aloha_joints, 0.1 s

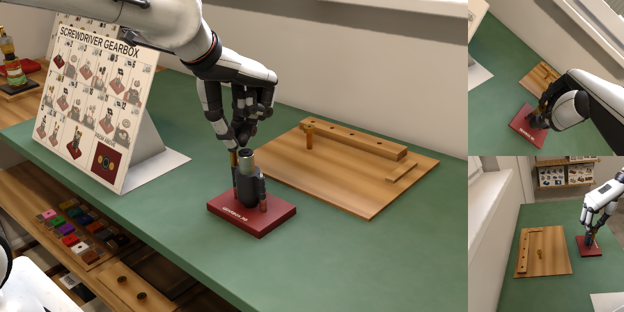R joints 11 -15 127 10 39 -41, 525 -26 149, -1 1 -100, 99 12 0, 6, tips 14 54 175, 34 87 179, 9 77 174, -14 60 79, -31 59 72. Torso joints 391. Base. Camera -20 -633 566, 58 65 -49, 71 -70 -8
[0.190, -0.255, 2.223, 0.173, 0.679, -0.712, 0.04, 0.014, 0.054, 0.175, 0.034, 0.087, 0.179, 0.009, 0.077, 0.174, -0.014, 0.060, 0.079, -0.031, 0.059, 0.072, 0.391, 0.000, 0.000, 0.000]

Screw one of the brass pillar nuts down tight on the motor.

[0.106, -0.288, 2.250, -0.104, 0.622, -0.245, 0.00, 0.031, 0.078, 0.166, 0.030, 0.069, 0.172, 0.008, 0.073, 0.173, -0.014, 0.061, 0.079, -0.030, 0.059, 0.073, 0.391, 0.000, 0.000, 0.001]
